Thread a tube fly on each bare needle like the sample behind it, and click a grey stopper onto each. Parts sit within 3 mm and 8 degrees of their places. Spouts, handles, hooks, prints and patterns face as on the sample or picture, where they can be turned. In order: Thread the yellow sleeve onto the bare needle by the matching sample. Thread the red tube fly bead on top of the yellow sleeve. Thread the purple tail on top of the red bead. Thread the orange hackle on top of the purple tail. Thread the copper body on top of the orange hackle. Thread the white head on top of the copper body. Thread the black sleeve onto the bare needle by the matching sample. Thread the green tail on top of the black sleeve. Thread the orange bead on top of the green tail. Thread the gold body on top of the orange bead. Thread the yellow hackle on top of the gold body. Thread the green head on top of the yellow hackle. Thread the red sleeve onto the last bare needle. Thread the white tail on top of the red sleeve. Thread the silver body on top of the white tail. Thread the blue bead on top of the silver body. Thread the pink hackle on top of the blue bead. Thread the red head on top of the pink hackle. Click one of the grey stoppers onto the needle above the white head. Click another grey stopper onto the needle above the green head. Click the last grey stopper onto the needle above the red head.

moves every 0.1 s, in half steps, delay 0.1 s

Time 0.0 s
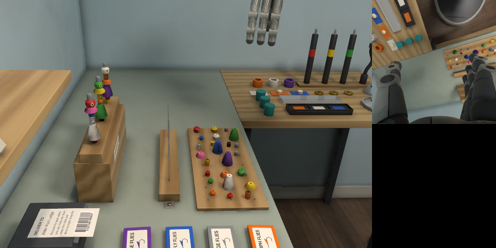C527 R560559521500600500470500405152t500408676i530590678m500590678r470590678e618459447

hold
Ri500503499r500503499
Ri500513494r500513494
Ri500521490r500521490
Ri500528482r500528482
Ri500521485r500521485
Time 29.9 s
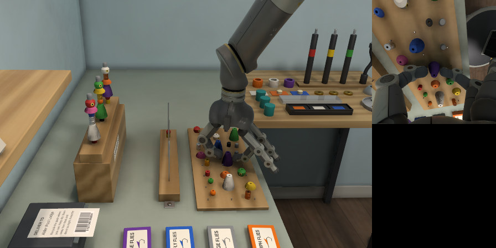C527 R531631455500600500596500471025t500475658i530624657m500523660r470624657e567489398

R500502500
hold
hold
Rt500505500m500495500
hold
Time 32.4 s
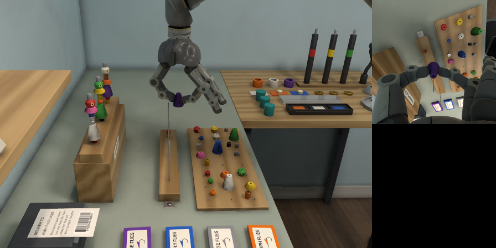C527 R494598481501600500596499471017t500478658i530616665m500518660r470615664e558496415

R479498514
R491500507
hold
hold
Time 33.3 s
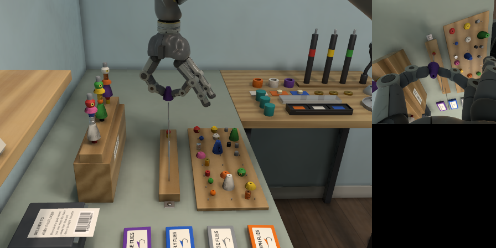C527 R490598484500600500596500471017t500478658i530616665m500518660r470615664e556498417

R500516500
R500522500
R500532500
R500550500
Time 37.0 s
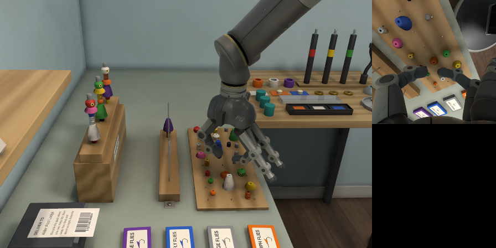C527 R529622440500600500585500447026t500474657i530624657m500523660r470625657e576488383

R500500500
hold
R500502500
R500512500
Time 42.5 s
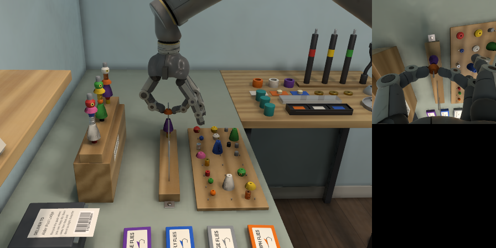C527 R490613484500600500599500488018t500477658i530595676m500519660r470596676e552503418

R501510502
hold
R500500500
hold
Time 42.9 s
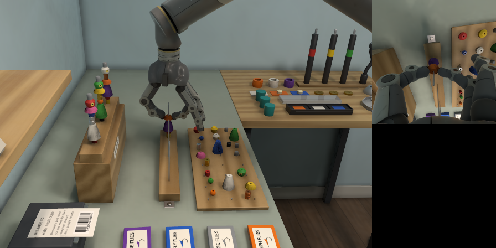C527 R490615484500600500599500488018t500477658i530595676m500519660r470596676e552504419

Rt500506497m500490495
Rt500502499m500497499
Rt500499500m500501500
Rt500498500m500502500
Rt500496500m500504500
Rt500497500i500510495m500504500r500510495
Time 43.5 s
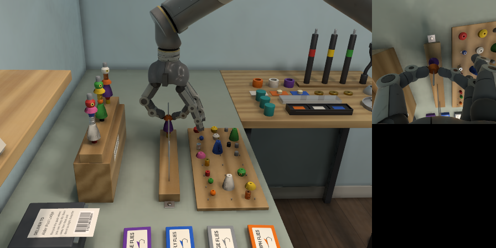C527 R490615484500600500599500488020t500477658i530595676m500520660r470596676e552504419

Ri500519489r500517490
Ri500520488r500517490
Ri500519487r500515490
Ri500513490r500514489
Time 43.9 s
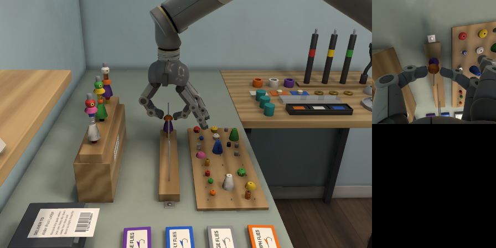C527 R490615484500600500599500488026t500474658i530615665m500523660r470613666e552504419

R500498500r500511491
R500490500i500505496
R505482495i500503498r500504497
R518478476
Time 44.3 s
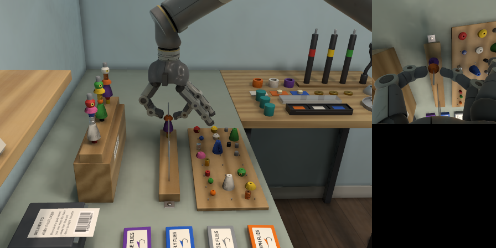C527 R490613483500600500599500488026t500474658i530623658m500523660r470623658e553503418

R535478455
R550482436
R560488425
R562494420499500498500
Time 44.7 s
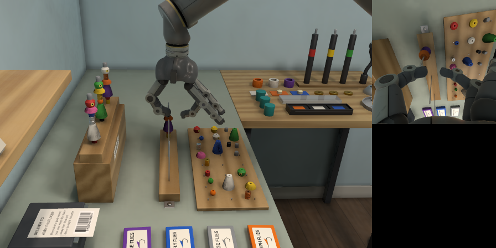C527 R500609470499600500599501488026t500474658i530624657m500523660r470625657e561492407

R562496418
R562498420
R564502417
R562506420
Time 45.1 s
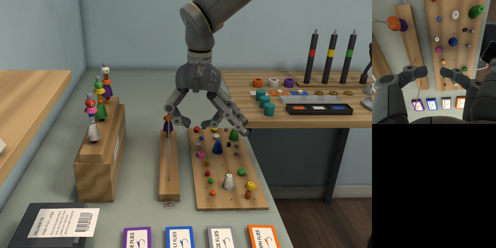C527 R514609452499600500599501488026t500474658i530624657m500523660r470625657e574483396

R562508420
R562512420
R562516420
R561522422
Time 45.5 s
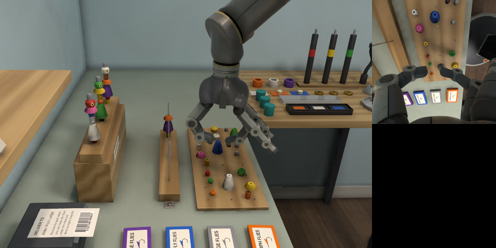C527 R528611434499600500599501488026t500474658i530624657m500523660r470625657e587477387

R558528425
R547536439
R535540455
R520534476
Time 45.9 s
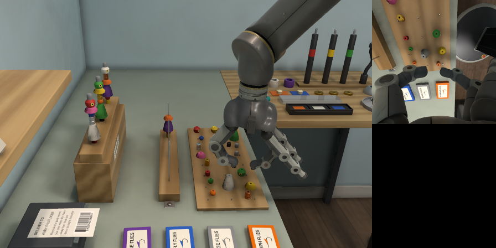C527 R538618421500600501599500488026t500474658i530624657m500523660r470625657e593477381

R507524490
R501512498
R500504500
hold
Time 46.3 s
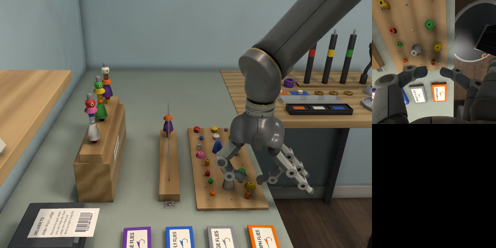C527 R540622419500600500599500488026t500474658i530624657m500523660r470625657e591478380

hold
R500512500t500503500m500497500
R498526501t500504499i500498502m500493497r500499501
R498534501t500503500i500500499m500498500r500500499
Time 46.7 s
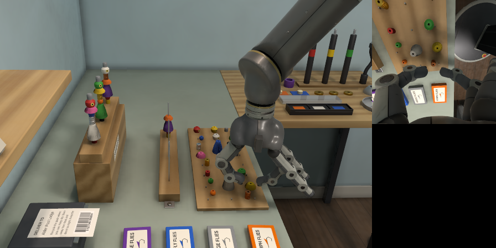C527 R540625419500600500599500488022t500476658i530624657m500521660r470624657e589480380

R501532502t500505498i500498502m500493496r500499501
R502522501t500501500i500501499m500502501r500501499
R500512500i500504496r500504496
Rt500499501i500503497r500503497
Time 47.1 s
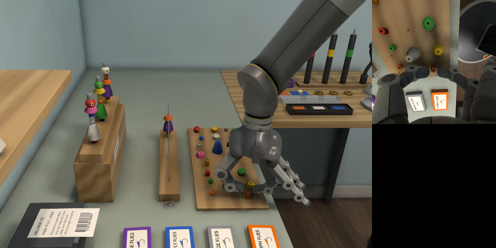C527 R540631419500600500599500488018t500478657i530623659m500520659r470623659e585482380

Ri500503497
Rr500503497
hold
Rt500504500i500503497m500496500r500503498
Rt500505500
Rm500495500
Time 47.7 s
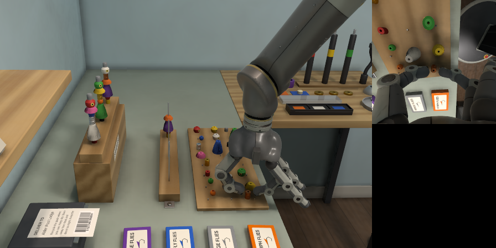C527 R540631419500600500599500488017t500479658i530622659m500519660r470623658e585482380

Rt500504500i500503497m500495500
R502500499t500503500m500495500
Rt500503500m500495500
Rt500499500m500499500
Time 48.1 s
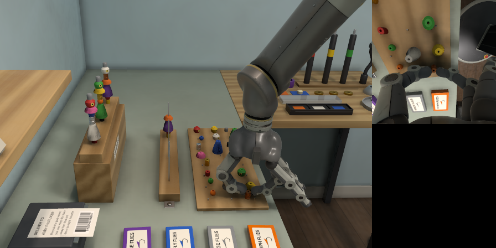C527 R540631419500600500599500488008t500483658i530621660m500514660r470624657e585482380

Rt500500499i500502498m500498499r500497503
R500500500i500499501m500498498r500494506
R500494500t500502499i500498502m500497499r500493506
R497484503i500498502m500497499
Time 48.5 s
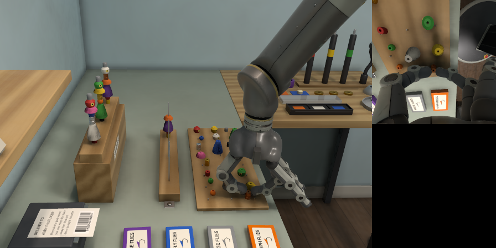C527 R540630419500600500599500488006t500483657i530619662m500512659r470620661e585482380

R490470515
R477460529i500498501r500501499
R462454550i500499501m500497499
R448450567
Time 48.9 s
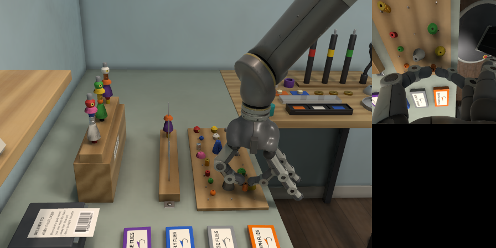C527 R535622425500600500599500488006t500483658i530615666m500512660r470613667e586479383

R442452575
R439456578
R439460578
R440462580
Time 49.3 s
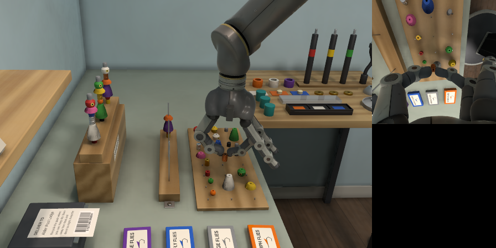C527 R523613440500600500599500488006t500483658i530616664m500512660r470613667e579481391

R440464580
R438464580
R438466580
R438468580
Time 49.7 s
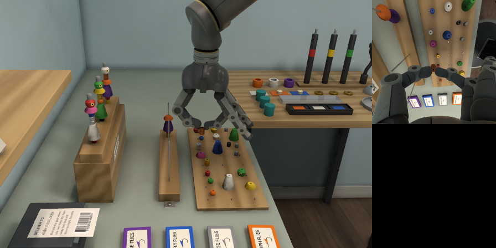C527 R509604458501600500599499488006t500483658i530616664m500512660r470613667e569485401

R438470580
R439472578
R446476572
R455482561
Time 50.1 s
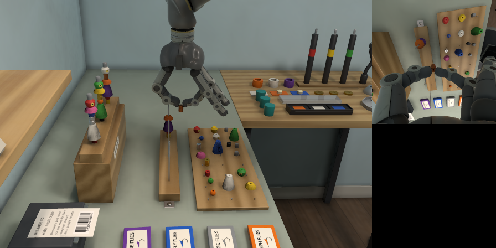C527 R496598475501600500599499488006t500483658i530616664m500512660r470613667e560493413

R468492540
R481500522
R493500510
hold
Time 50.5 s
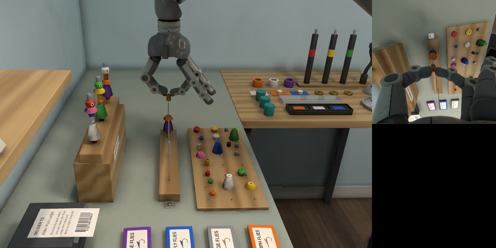C527 R490596484500600500599500488006t500483658i530616664m500512660r470613667e557496418

hold
hold
R501506498
R501512498
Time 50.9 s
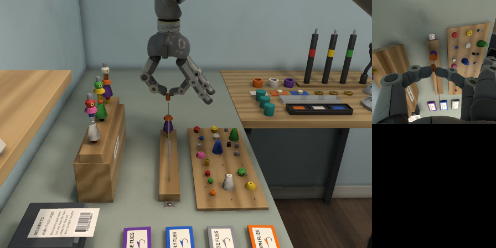C527 R490597484500600500599500488006t500483658i530616664m500512660r470613667e557496418

R501514498
R499514498
R499516498
R500522500
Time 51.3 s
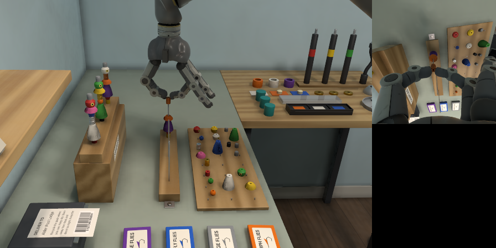C527 R490600483500600500599500488006t500483658i530616664m500512660r470613667e556498418

R500532500
R500540500
R499534498
R500522500
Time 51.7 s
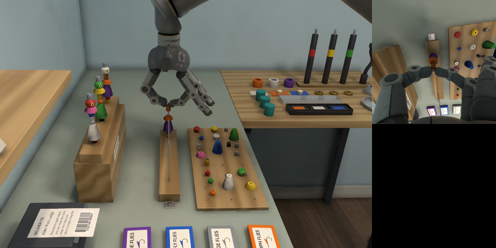C527 R490608483500600500599500488006t500483658i530616664m500512660r470613667e554501418

hold
R500502500
hold
hold
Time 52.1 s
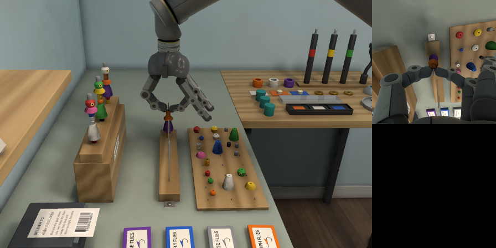C527 R490609483500600500599500488006t500483658i530616664m500512660r470613667e554501418

Rt500501500m500498499r500502499
R500496500t500500499m500499500r500501500
R500488500t500498500m500502500
R500478500t500497500m500503500
R502462501t500495500m500505500
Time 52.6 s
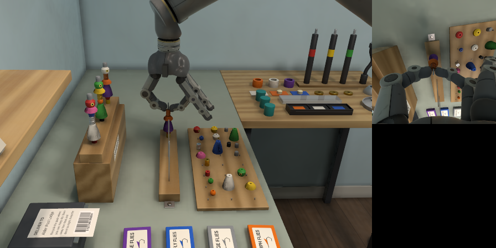C527 R490607483500600500599500488007t500482658i530616664m500512660r470613667e554500418

R506450500t500495500i500504497m500508500r500506496
R524464504500502500500i500506495r500507495
R543488506500504500500r500509492
R563512509500510500500i500505495r500507494
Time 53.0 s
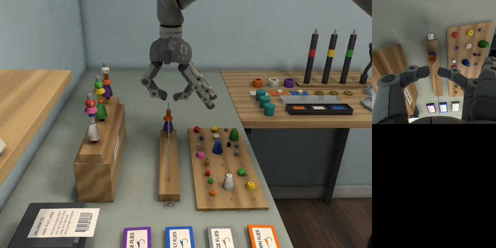C527 R494599484500600500599500487019t500478658i530620662m500520660r470618663e559494417

R576530511500518500500i500504496
R578542511499524498500
R574548510499528498500i500503497r500505496
R572554511500528500500r500505496
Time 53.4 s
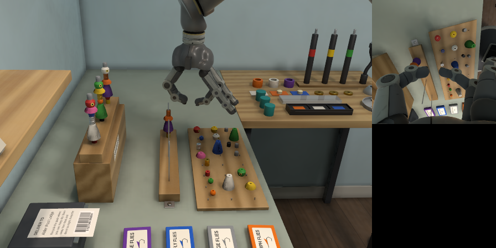C527 R512608486500600500595500469021t500477657i530620661m500521660r470621660e561491415

R567556510500524500500
R554552507499518498500i500503497
R541544505499512498500i500503497
R524532504i500503497
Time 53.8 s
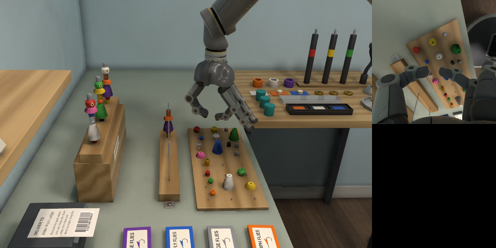C527 R523618488500600500590500457021t500477658i530618662m500521660r470623658e560493415

R513522502502502499500i500507494
hold
R500502500500500500500i500507494
hold
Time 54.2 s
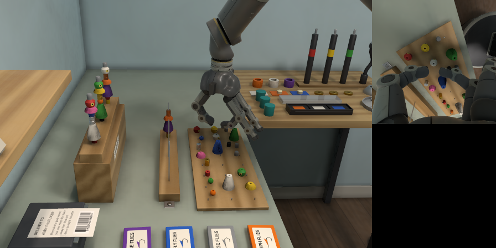C527 R526622488500600500589500455021t500477658i530623659m500521660r470623658e559494416

R500500500
R499502498
R501510498
R502520499
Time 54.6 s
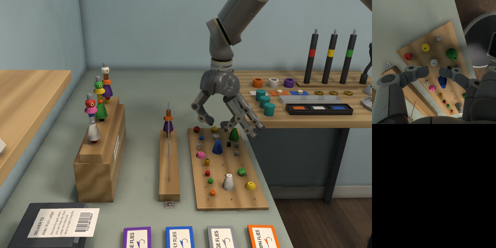C527 R526623488500600500589500455021t500477658i530625657m500521660r470623658e558495416

R500528500
R499530498
R500528500
R501524502
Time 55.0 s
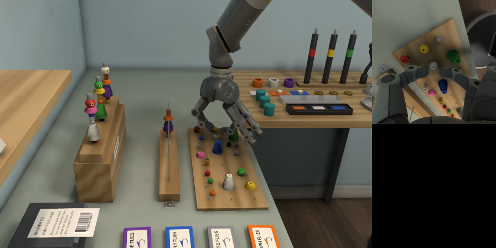C527 R526630488500600500589500455021t500477658i530625657m500521660r470623658e556498417

R500516500
hold
R500502500
hold
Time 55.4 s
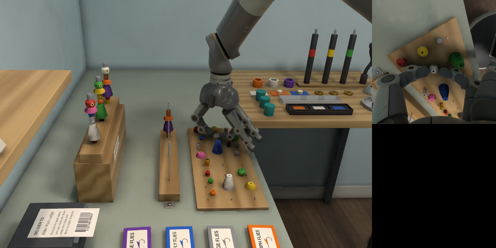C527 R526632488500600500589500455021t500477658i530625657m500521660r470623658e555499418

hold
hold
Rt500504500m500496500
R502498499t500505500m500495500
hold
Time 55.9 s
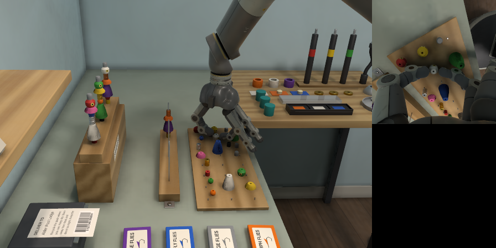C527 R526632488500600500589500455016t500479658i530625657m500519660r470623658e555499418

Rt500500501m500495500
Rt500499499m500499499r500501499
Rt500501499i500497502m500498499r500499501
R500500500i500495504r500497503
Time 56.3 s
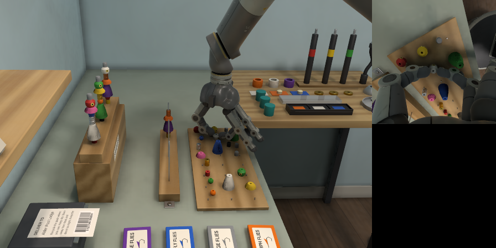C527 R526632488500600500589500455014t500479658i530623659m500516660r470622659e555499418

R500494500t500503499i500495505m500498499r500496503
R498484501i500492506r500496503
R492470500t500502499r500497502
R480454497i500497502r500495504
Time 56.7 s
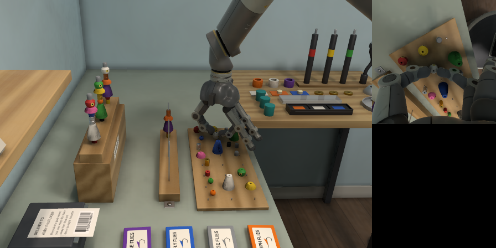C527 R525627488500600500589500455013t500480658i530611668m500516660r470617663e556497417

R459440495r500494504
R440430492
R429430491
R424432490500502500500r500498501
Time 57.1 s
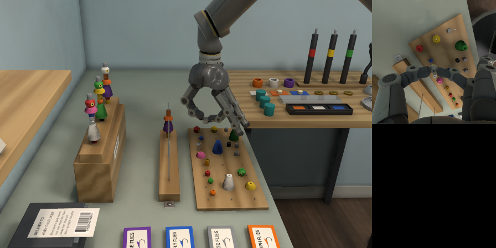C527 R511611486500600500589500455013t500480658i530611668m500516660r470612667e558495413

R423436491
R421442492
R429454491
R440464492
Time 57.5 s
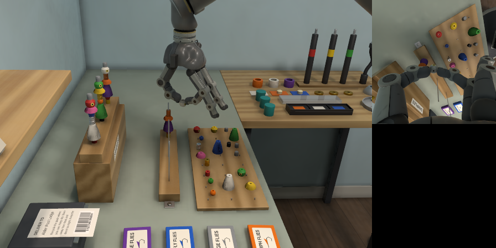C527 R496600484500600500589500454013t500480658i530611668m500516660r470610668e557497414

R457478496
R474494497
hold
R498500501
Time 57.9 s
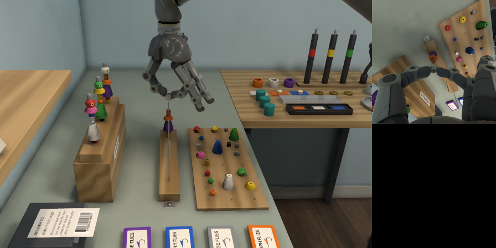C527 R490598483500600500589500454013t500480658i530611668m500516660r470610668e555500415

hold
hold
R498506499500508500500
R498512499500514500500
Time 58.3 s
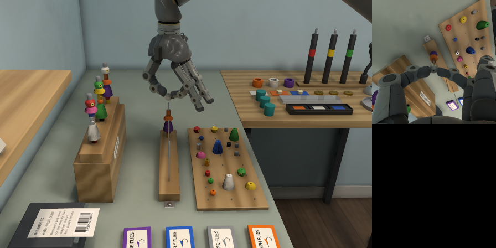C527 R490598483500600500588500452013t500480658i530611668m500516660r470610668e555500415

R499514498500510500500
R502514499
R500518500
R500522500
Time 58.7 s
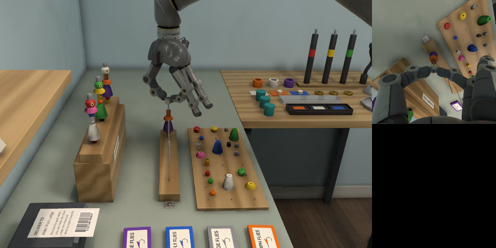C527 R489602483500600500586500448013t500480658i530611668m500516660r470610668e554502414

R500522500
R500518500
R500510500
R500504500
